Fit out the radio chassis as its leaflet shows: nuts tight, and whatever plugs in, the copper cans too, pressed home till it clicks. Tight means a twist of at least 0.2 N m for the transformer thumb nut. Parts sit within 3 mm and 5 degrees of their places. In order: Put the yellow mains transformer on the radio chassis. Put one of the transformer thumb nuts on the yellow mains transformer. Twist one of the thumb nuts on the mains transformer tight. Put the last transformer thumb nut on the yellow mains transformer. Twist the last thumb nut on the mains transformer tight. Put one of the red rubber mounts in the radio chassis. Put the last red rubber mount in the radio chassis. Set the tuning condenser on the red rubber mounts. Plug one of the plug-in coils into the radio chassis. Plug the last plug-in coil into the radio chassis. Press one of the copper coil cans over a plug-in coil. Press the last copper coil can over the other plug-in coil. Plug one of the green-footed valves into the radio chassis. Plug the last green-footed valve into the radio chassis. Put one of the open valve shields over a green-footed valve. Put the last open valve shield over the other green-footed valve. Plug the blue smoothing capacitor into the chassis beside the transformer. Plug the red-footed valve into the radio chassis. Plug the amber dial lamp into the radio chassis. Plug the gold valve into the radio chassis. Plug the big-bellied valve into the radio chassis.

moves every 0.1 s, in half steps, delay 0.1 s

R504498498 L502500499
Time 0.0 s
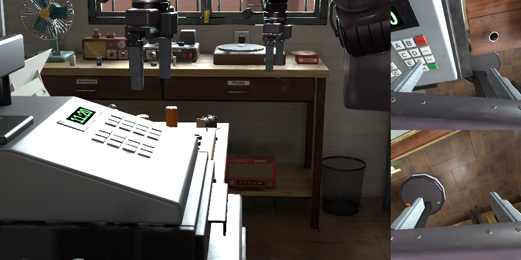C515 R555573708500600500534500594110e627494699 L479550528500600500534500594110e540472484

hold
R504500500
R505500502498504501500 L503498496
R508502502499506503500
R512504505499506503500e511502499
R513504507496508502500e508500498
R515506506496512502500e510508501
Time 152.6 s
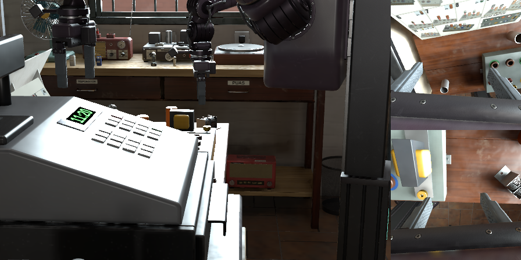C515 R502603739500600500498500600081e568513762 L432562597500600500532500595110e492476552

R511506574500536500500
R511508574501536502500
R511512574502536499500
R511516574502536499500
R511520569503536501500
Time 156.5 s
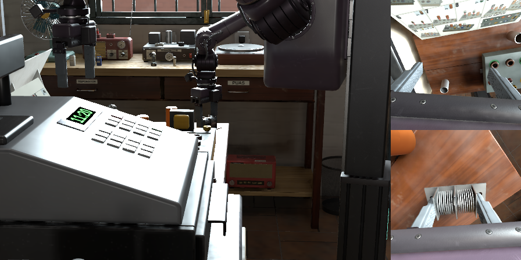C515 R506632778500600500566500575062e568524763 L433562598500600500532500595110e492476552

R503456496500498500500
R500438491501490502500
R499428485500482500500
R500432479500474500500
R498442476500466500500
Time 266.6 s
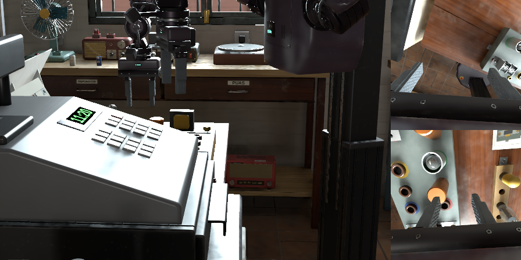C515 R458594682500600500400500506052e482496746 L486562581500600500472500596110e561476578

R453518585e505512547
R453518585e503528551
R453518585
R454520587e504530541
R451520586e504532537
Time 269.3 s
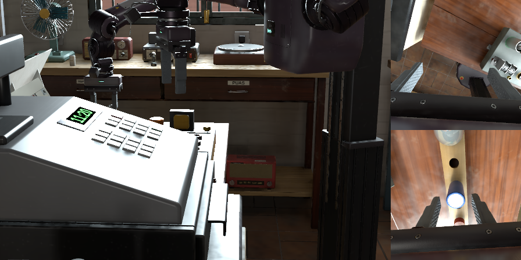C515 R426617737501600500400501506052e485516772 L486562581500600500472500596110e561476578

R503538501501500502500
R503524501e495522491
R504510500e496518497
hold
R503498501
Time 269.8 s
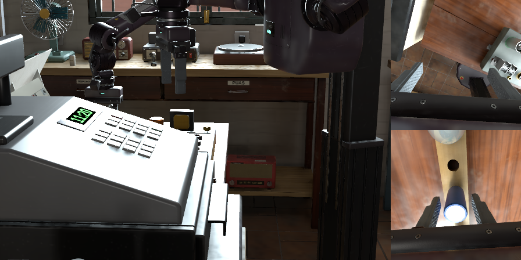C515 R426625737500600500400500506052e484522771 L486562581500600500472500596110e561476578

R502498499500500500467
hold
hold
hold
R503498501
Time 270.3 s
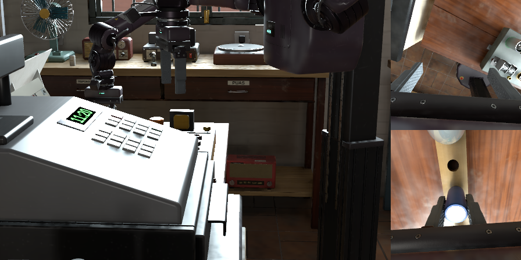C515 R426625737500600500400500506032e484522771 L486562581500600500472500596110e561476578

hold
R503494501
R504478500
R504458498
R505436497
R513418495
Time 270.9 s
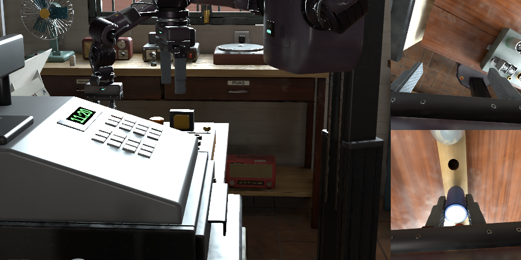C515 R426620737500600500400500506032e485520772 L486562581500600500472500596110e561476578

R524406489
R535404481e514460513
R550412470e515456510
R566422462e517448507
R578442455499500498500e520450507
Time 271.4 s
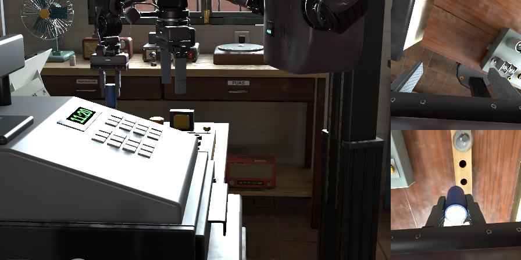C515 R433596733499600500400499506032e490509778 L486562581500600500472500596110e561476578

R587460450e515468507
R592476447e510476501
R594490446e505480497
R597498444e499488489
R597502444e491494484
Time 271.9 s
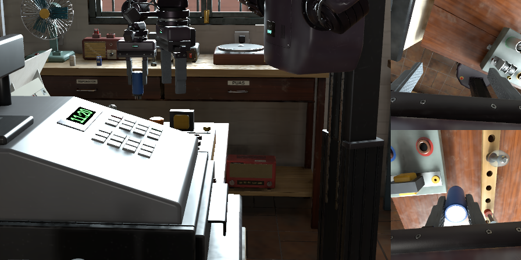C515 R456586720499600500400499506032e495500781 L486562581500600500472500596110e561476578

R596506445e486496478
R596510445e482494471
R594516446
R592522447
R581530453
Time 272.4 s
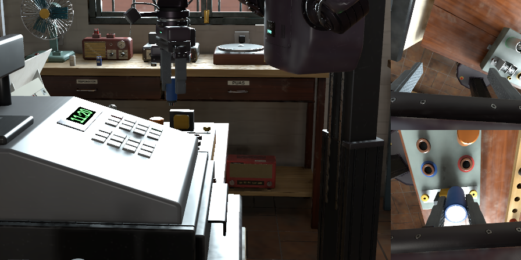C515 R482589705499600500400499506032e492498775 L486562581500600500472500596110e561476578

R567536464
R544540476
R522536490
R508520498e494506485
R503506501500500500500
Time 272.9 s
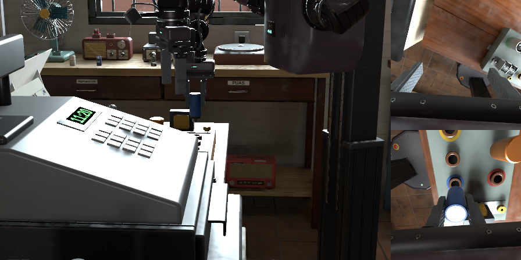C515 R497599696500600500400500506032e485501763 L486562580500600500472500596110e561476578

hold
hold
hold
hold
R500500504
hold
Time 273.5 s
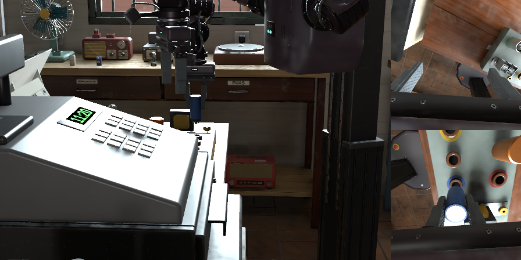C515 R497600696500600500400500506032e484501763 L486562580500600500472500596110e561476578

hold
hold
R501500502
R501506502
R503510501
R503510501
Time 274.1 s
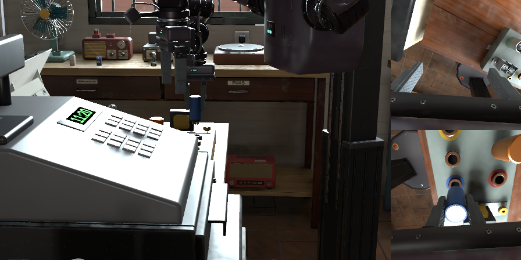C515 R497601697500600500400500506032e484501763 L486562580500600500472500596110e561476578

R501508502
R501508502
R504508503
R504510503
R502510504
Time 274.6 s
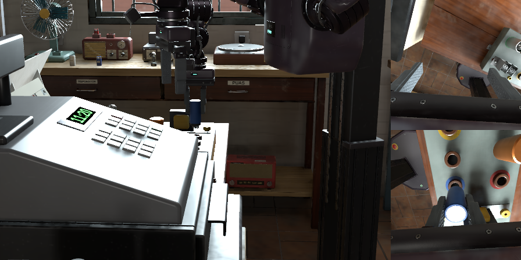C515 R497603697500600500400500506032e484503762 L486562580500600500472500596110e561476578

R501510502
R503508501
R503508501
R501510502
R501510502
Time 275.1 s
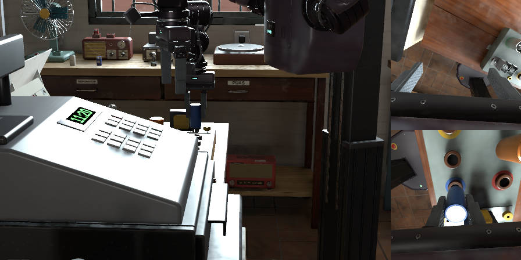C515 R497606697500600500400500506032e483505761 L486562580500600500472500596110e561476578

R503508501
R503506501
R501506502
R500508504
R502510504
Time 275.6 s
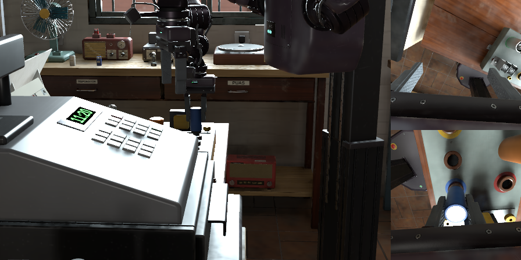C515 R498609696500600500400500506032e482507761 L487562580500600500472500596110e561476578

R502512504
R499512503
R500514504
R500514504
hold
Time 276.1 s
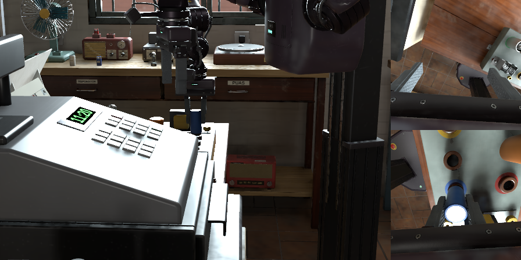C515 R498611696500600500400500506032e482508761 L487562580500600500472500596110e561476578

hold
R500504504
R500502504500500500515
R500500504500500500512
hold
hold
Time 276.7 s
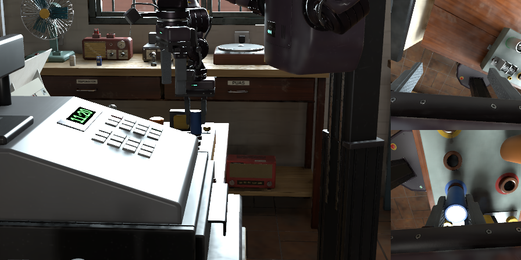C515 R498611696500600499400500506032e482508761 L486562580500600500472500596110e561476578

hold
hold
R503496501
R503476501
R501452502500500500508e512468505
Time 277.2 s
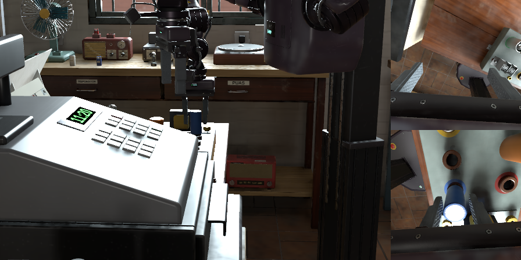C515 R497610697500600500400500506044e482508761 L486562581500600500472500596110e561476578

R495434507
R483428519
R460446543500504500500
R437468564500508500500
R427488574500508500500
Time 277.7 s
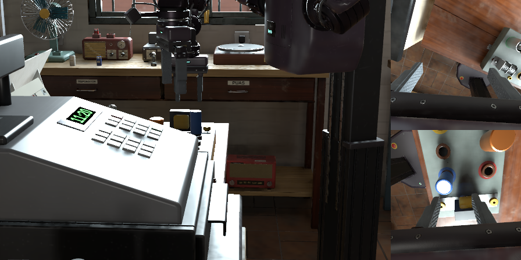C515 R490594703500600499400500508052e488500771 L487562580500600500472500596110e561476578

R425502575500508500500e534512554
R427510574503508501500
R426510573501508502500
R428512573501510502500
R428514576501510502500
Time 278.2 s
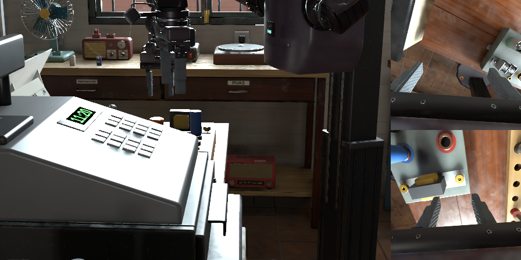C515 R469596724500600499401500516052e498505787 L486562581500600500472500596110e561476578

R427514574501508502500
R426512573501508502500e501504502
R427512572501510502500e495500496
R427512572501510502500e491502491
R428514573501508502500e485502485
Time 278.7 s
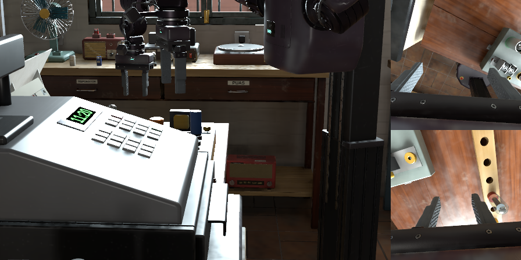C515 R448600744500600500403500525052e501508792 L486562581500600500472500596110e561476578

R427512572501508502500
R432512567501508502500
R440516558501506502500e469518472
R459522541e473522476
R478524526501502502500
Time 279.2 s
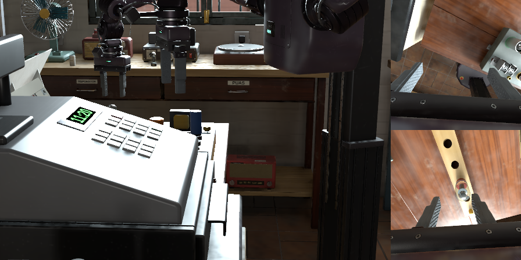C515 R429604762500600500405500531052e496510787 L486562581500600500472500596110e561476578

R491512509
R500500500
R504498498
R504498498500500500500
hold
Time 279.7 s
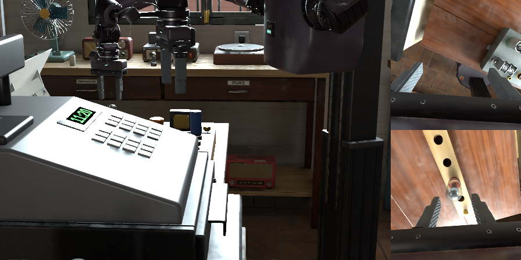C515 R427607764500600500405500532052e494512785 L486562581500600500472500596110e561476578

hold
hold
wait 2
R505496497
hold
hold
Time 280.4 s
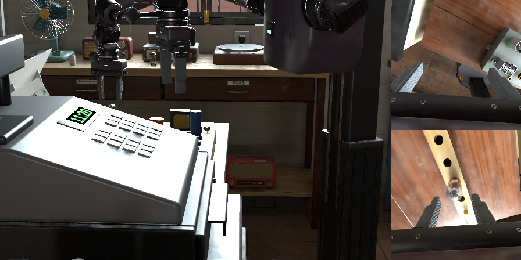C515 R427607764500600500405500531052e494512785 L486562581500600500472500596110e561476578

hold
R504514500
R507530501e494522497
R507542501e489532492
R505546502e489530492
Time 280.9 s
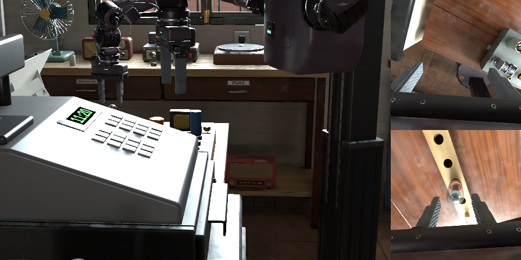C515 R427612764500600500405500532052e494514786 L486562581500600500472500596110e561476578

R503544501e489530488
R502538499
R504524498
R504512498
R504508500
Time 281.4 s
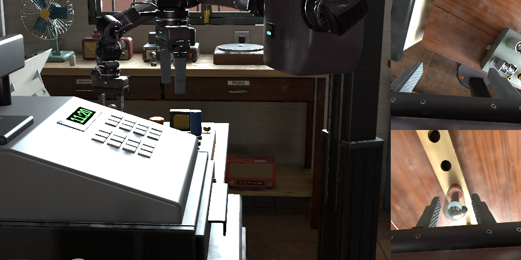C515 R427622764500600500405500531052e493521785 L486562581500600500472500596110e562477578

hold
hold
R502498499500500500467
hold
R504498500
hold
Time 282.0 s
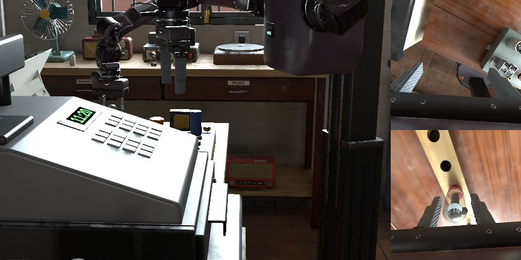C515 R427623764500600500405500531042e492521784 L486562581500600500472500596110e562477578

hold
hold
R502494499
R502478499
R504458498
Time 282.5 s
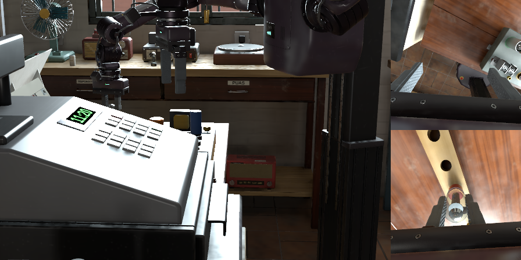C515 R427622764500600500405500531031e492521784 L486562581500600500472500596110e562477578

R508438493
R512426484
R526428461
R542440436
R551456422
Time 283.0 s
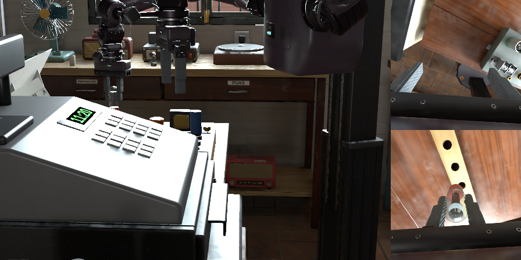C515 R431605758500600500405500531031e496516788 L486562581500600500472500596110e562477578

R556472415e497484495
R558482411e490478485
R558486411e483480477
R559488413e481484474
R558486411e477480467
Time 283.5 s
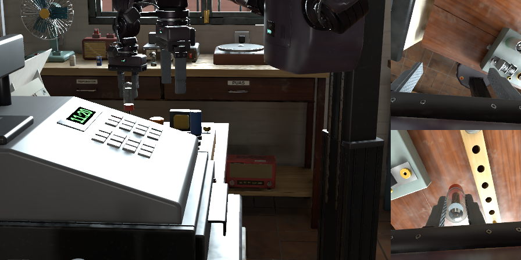C515 R446599735500600500405500532031e496511787 L486562581500600500472500596110e561476578

R557486412e475474459
R557486412e473478455
R558488414e471486452
R558490414e471478443
R553492421e474472437
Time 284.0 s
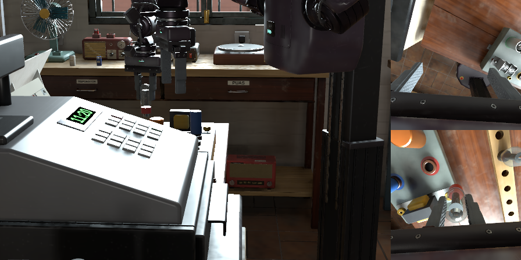C515 R462596710499600500405499532031e490506777 L486562581500600500472500596110e561476578

R546496434e478480444
R532506455
R519516476
R509512491
hold
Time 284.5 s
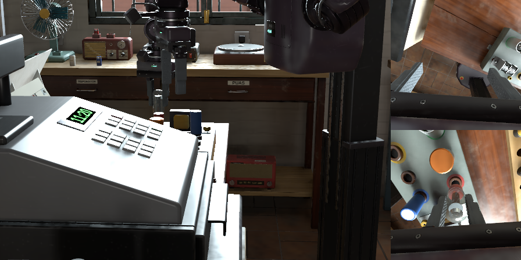C515 R471598697500600500405500532031e485502765 L486562580500600500472500596110e561476578

hold
hold
hold
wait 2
R500500504
hold
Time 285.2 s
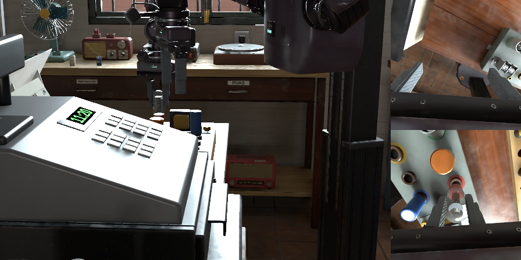C515 R471598697500600500405500531031e485502765 L486562580500600500472500596110e561476578

hold
hold
R503500501
R503504501
R501508502
R501510502
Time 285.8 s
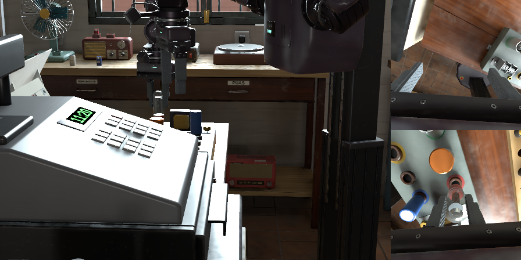C515 R471599697500600500405500532031e485503765 L486562581500600500472500596110e561476578

R503510501
R503510501
R504510503
R504510503
R502510504
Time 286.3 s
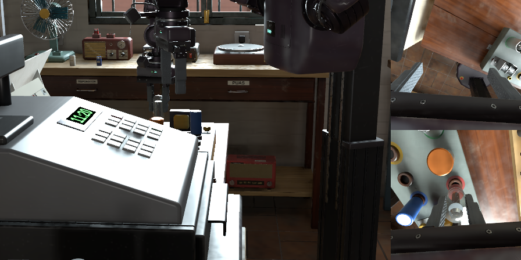C515 R471602697500600500405500531031e484504765 L486562581500600500472500596110e561476578

R501508502
R503508501
R503510501
R503510501
R501508502
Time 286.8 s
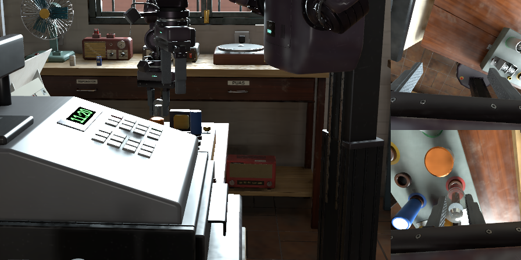C515 R471605697500600500405500531031e483506764 L486562581500600500472500596110e561476578

R501506502
R503506501
R503508501
R504508503
R501510502
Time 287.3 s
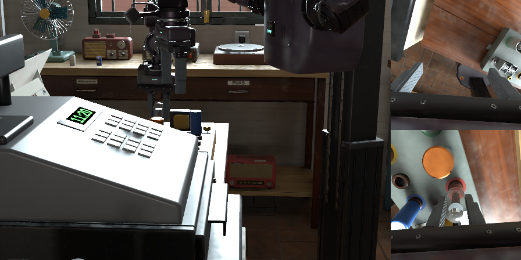C515 R471607697500600500405500531031e483507764 L486562581500600500472500596110e561476578

R501512502
R501512502
R501514502
R501514502
hold
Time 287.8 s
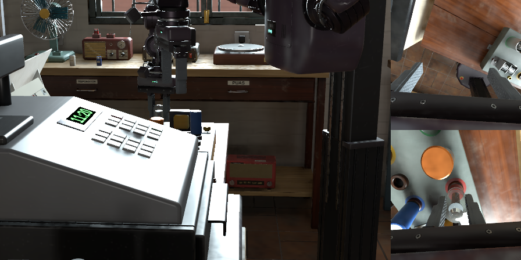C515 R471609697500600500405500531031e483508763 L487562581500600500472500596110e561476578

R501508502
R501508502500500500500
hold
R501506502
R501502502
R501500502500500500515
R501500502500500500513
hold
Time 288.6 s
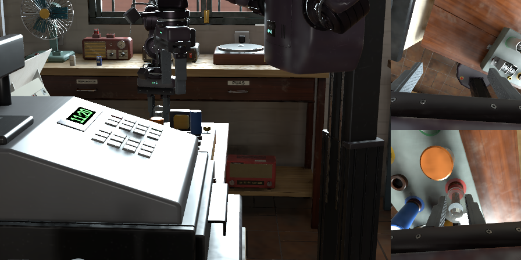C515 R471609697500600500405500531031e483509763 L486562580500600500472500596110e561476578

hold
hold
hold
R503486501e502488495
R503464501
